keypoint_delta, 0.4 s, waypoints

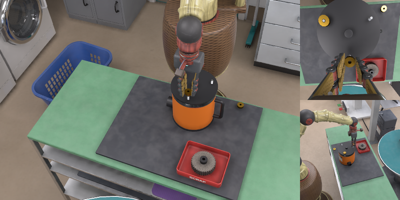R 68 1016 862, 0 100 -1, 92 0 -40, 25. Base. Camera 2124, -5 78 63, 100 7 0

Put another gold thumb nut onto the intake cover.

R499504500509500497493500506 B500500500
